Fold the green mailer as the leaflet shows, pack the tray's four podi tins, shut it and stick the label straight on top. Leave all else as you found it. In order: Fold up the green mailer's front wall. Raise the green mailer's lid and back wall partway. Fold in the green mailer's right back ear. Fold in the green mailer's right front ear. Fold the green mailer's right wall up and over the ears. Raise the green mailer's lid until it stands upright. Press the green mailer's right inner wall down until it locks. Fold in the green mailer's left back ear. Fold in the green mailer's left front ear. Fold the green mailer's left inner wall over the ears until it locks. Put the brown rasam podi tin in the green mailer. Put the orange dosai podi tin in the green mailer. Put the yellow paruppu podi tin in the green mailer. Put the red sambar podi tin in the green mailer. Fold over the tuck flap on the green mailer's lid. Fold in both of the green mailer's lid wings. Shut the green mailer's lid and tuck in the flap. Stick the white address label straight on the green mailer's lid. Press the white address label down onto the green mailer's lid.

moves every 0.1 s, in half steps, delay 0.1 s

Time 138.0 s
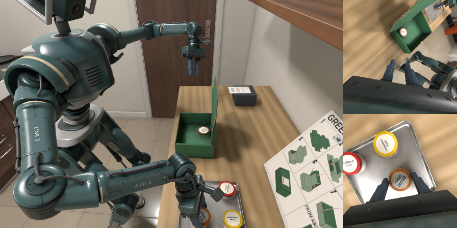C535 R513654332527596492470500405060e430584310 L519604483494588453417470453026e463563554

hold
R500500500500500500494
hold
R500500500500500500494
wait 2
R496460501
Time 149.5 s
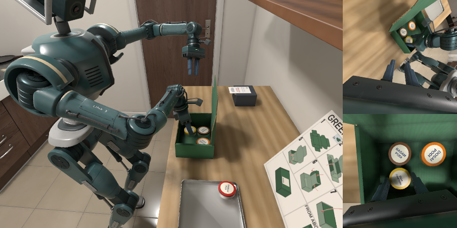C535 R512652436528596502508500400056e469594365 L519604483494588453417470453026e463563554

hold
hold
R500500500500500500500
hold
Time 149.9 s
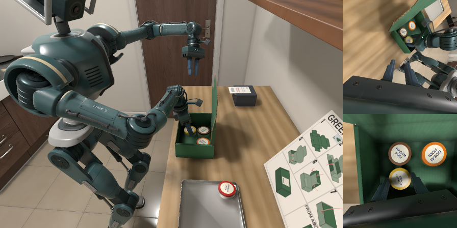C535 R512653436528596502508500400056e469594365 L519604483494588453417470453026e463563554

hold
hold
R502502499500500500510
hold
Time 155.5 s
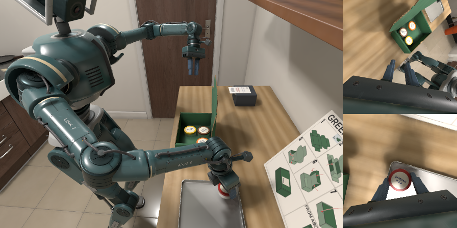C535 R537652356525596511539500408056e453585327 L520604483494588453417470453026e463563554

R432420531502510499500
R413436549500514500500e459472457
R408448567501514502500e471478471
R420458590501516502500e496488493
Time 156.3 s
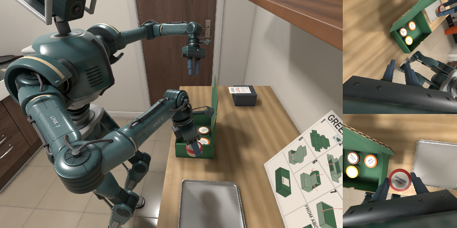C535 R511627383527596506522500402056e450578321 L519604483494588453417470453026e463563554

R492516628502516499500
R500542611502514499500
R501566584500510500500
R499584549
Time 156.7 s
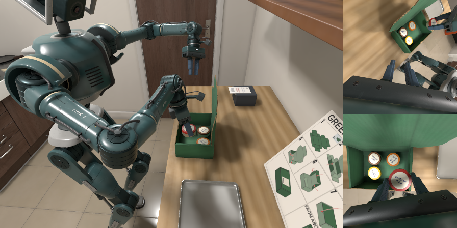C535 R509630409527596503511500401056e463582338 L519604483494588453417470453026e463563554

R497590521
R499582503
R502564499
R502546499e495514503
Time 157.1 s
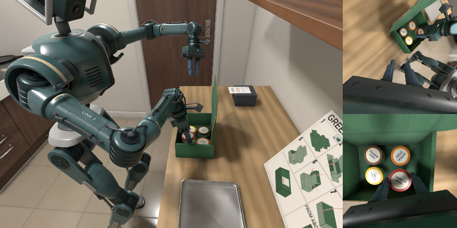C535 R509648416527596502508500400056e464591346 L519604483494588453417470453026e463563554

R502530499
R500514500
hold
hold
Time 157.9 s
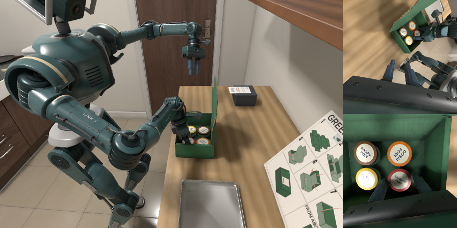C535 R509655415528596502509500400066e463594346 L519604483494588453417470453026e463563554

R497478499500500500497 L509492489497506495503
R493442497 L524478472491516489500
R489414495500500500497 L535468459487524485504
R489408491 L539464454485526481500
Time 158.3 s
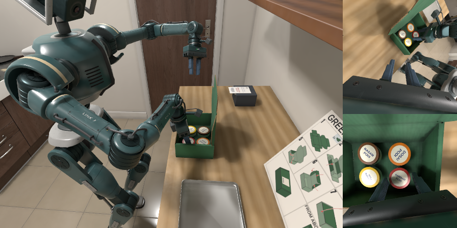C535 R508649415528596502509500400063e463591345 L522602480495587451413472459029e465563552

R491416472503490498496 L539464454483526482500
R497430442506474494500e469458425 L536464454483526482500
R502446414508462490496e443460401 L536466454485526481500
R503458401509456489500e422466395 L535466452485524481500
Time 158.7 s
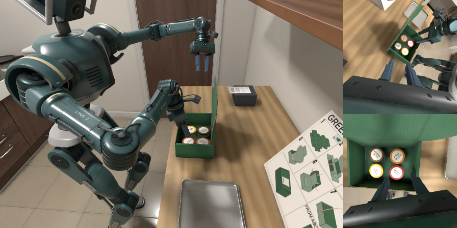C535 R506632409530595507517502402056e461583336 L530595471495581442404479479032e473564545

R504464398509454489496 L533470452483524482503
R504464398508452487500 L529470449483526482500
R509464402508450487495 L524476446486524483500
R517466414508448487500 L517482443487522485500
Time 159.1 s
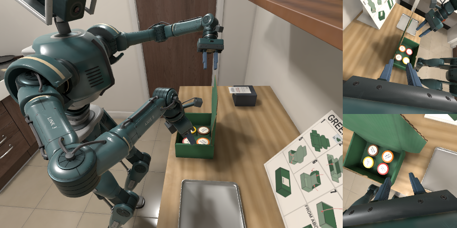C535 R507623388533591524549505413048e443577315 L537588461493575434400491500035e480564537

R530466437510448486494 L511492452491516489500e519496471
R542466462510446486500 L504502463494508494500e513500479
R551466483510446486494 L500508471e507504488
R558468493509446484500 L497512473
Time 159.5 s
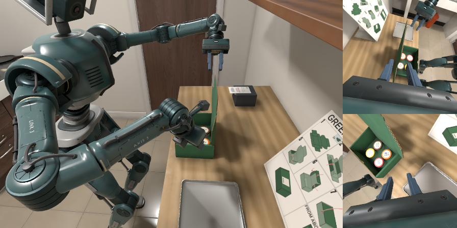C535 R513616374529586543578504437037e434574309 L540586450491571430401499513035e485564530

R544478497507458488500 L498510482500500500500
R522486500 L499504491
R504496499
R500500500500500500500
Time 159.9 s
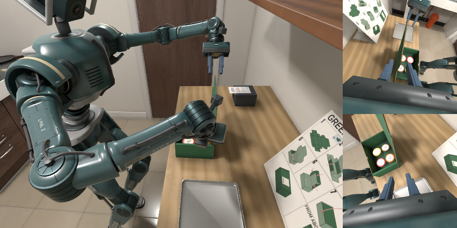C535 R522610373522581555593500462031e441575313 L539588446491571430401500513035e486565528

hold
hold
L495520479
L494540458
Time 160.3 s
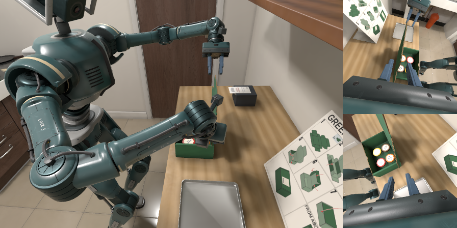C535 R522610373522581555593500462031e441575313 L539588446491571430401500513035e486565528

L492544452
L494534463
L497518481
L500508493
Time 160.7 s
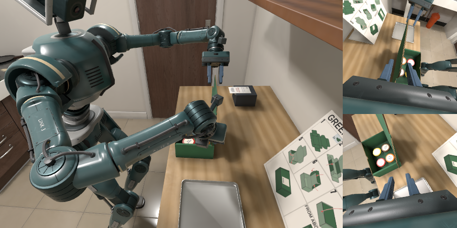C535 R522610373522581555593500462031e441575313 L538595438491571430401500513035e487569525

hold
L500500500
L500498500500500500465
hold
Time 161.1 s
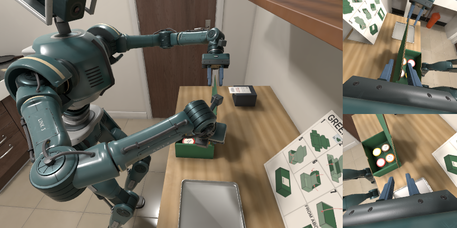C535 R522610373522581554593500462031e441575313 L538596437491571430401500513035e487570524

hold
hold
hold
hold
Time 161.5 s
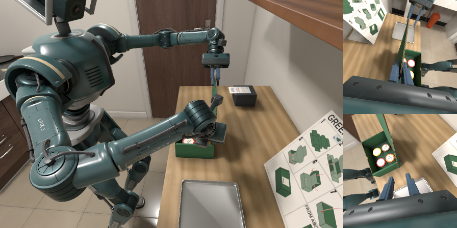C535 R522610373522581554593500462031e441575313 L538596437491571430401500513004e487570524

hold
hold
L489504502497500473500
L479506505493498447500
L473508506493498435500e450508577
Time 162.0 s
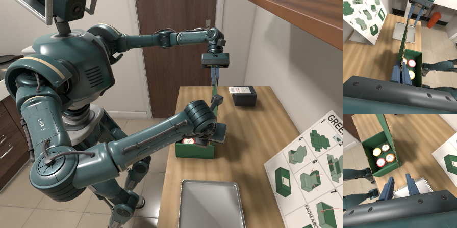C535 R522610373522581555593500462031e441575313 L537596437496571429401507513002e486570527

L473510506493500435500e451506567
L477512506491500433500e449512561
L477516506491500433500e451516552
L476518504491500433500e452526544
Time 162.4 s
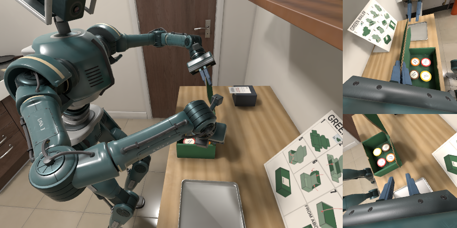C535 R522610373522581555593500462031e441575313 L532597438528561426415552510002e476572541

L476518504491502436500e450554533
L479518502491502436500e448582520
L484518501491502441500e448590509
L486518500490502439500
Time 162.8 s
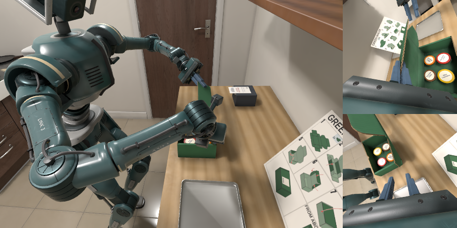C535 R522610373522581555593500462031e441575313 L527600439552537423449586507002e466582548

L486518500490502439500
L491518501489500437500
L497516502490498435500
L501516504490498435500
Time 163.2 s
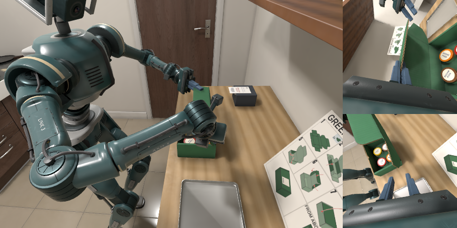C535 R522610373522581555593500462031e441575313 L524603438560507421492600502002e452603546

L501516504490498435500
L499514503490498453500
hold
L506494498499500513500
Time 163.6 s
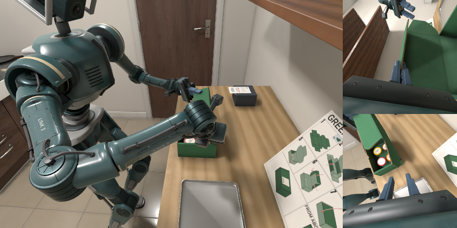C535 R522610373522581555593500462031e441575313 L524607439557477421533594497002e438623533

L511486495502500539500
L511482495504500555500
L509482496504502560500
L511484498506502559500e583384548
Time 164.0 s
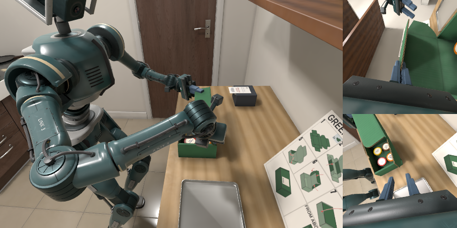C535 R522610373522581554593500462031e441575313 L526605438561492421511599499003e446614540

L511484498506502559500e572390529
L508486497507502560500e562396516
L506486498506502559500e551404507
L503490498505500543500e534432501
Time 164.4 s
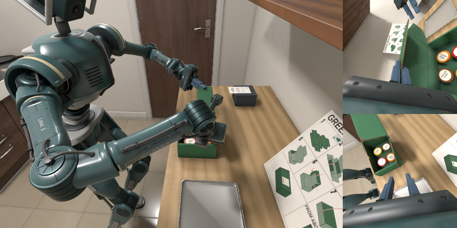C535 R522610373522581554593500462031e441575313 L528601438557523422468595505003e462590548

L502496499501500519528e513474498
hold
hold
hold
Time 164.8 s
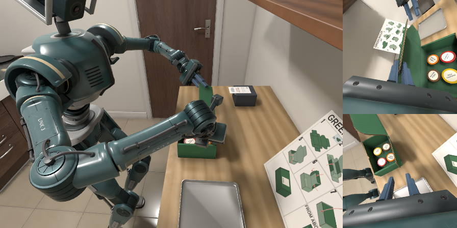C535 R522610373522581554593500462031e441575313 L528600438551536422450586507014e467581548

hold
hold
L500500500
hold
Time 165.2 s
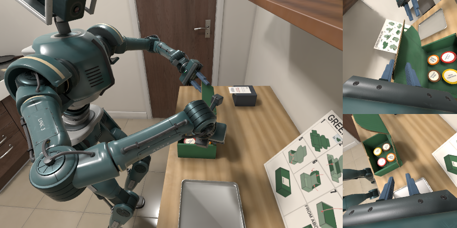C535 R522610373522581554593500462031e441575313 L528600438552535422450586506031e466581548

hold
L481488529
L465476559501500502500
L471474575504498514500
L491484573509496528500
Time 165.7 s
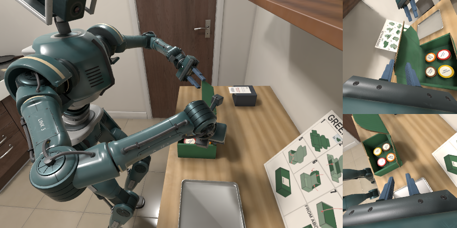C535 R522610373522581555593500462031e441575313 L524597446551537422449586507031e461577553

L516496564512494543500
L532506555513494552500
L537508552514496556500
L537508552515496558500
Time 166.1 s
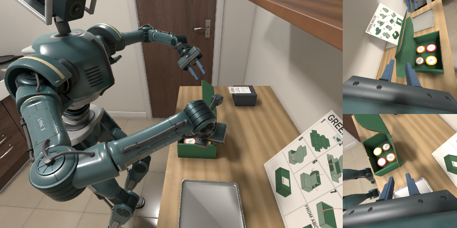C535 R522610373522581555593500462031e441575313 L528597460540558429424564510031e458568557

L537508552515494558500
L537510552515494558500
L538524546514494556500
R502502503499500498500 L536542536514494549500
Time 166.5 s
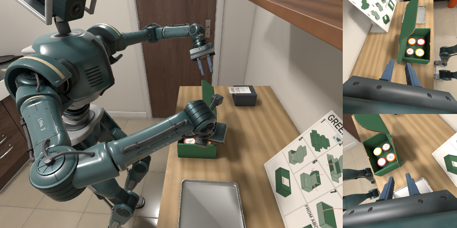C535 R522610373522581554593500462031e441575313 L536598471514576436404527511031e467567551

R508510519500498493500 L528566510510496532500e541508458
R515520533499498488500 L519578485504498514500
R518524541498500489500 L507564464
R518522545498500494500 L499542452
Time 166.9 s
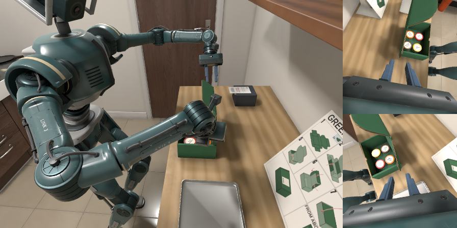C535 R524613377526580554593495463031e442576314 L541612471499580441401506510031e476569542

R518522545 L496528447
R520520540 L495524450
R512514525 L498514468
R504504509500500500468 L499504488500500500470
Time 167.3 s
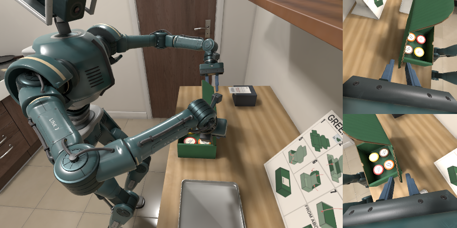C535 R528617386527580554593493463031e447579319 L540618461500581441401507510031e479573537

hold
hold
hold
hold
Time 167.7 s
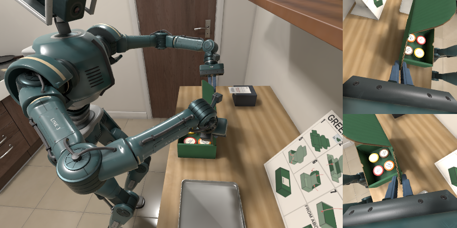C535 R528618387527580554593493463008e448580320 L540618460499581441401507510004e480573536

hold
hold
hold
R492500503502524499500e486490486 L491500501498472501500
R486500507503546498500 L481500501497446499500
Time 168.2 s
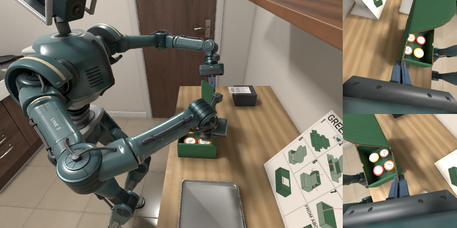C535 R528618387528580553592494461002e448580320 L540618460501581441401507508002e480573536

R481500511503554498500 L473502499497436499500
R482500512504554499500 L476502497497436502500
R486500514504556499500 L478504493496436505500
R487500516504556499500 L477504491496436505500
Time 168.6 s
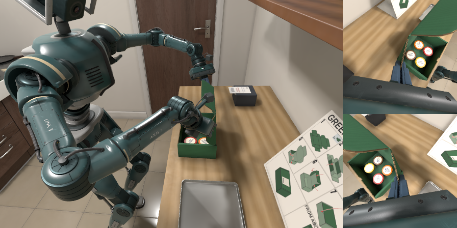C535 R524618389548578540570495429002e443578316 L535618460529578445408507462003e471571546

R490500517504554499500 L478504488496436505500
R492500517504554499500 L480504485496434505500
R495498518503556498500 L483504482496434505500e527508472
R496496519503556498500 L485504481496434505500
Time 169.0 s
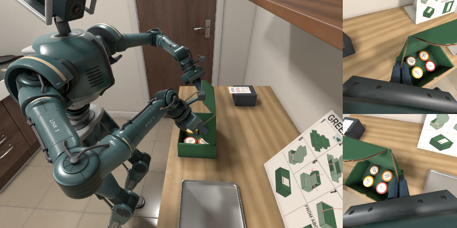C535 R522618393560577521536497407002e446581318 L531618456551577461435505424003e471572546

R498496518505556497500e543514546 L489504481496434505500
R501498519505556497500 L491506480496434505500
R502498518503556498500 L495506479496434505500
R500500517504554495500 L497506481497438502500
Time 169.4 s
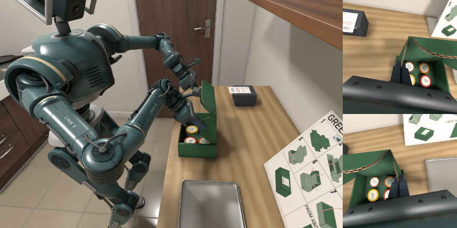C535 R521618397564577498497499400002e455585329 L528618452563576486477501403003e480576535

R492506510503536486500 L491512489496460491500
R483512504498514475500 L484518501495484479500
R473520499494500463500 L477528508497496466500e487530509
R468526500493498454500 L472534512497500456500e482536510
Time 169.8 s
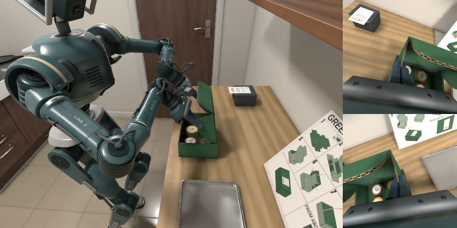C535 R519620400572568485477502403002e459590337 L526620449574567497499497400003e485581525

R467532498493496450500 L470540513496500452500e480546506
R468534500493496450500 L473542513498500453500
R470538498494498451500e474540501 L479544512498500453500
R476536500495498453500e478536507 L482544510499500455500
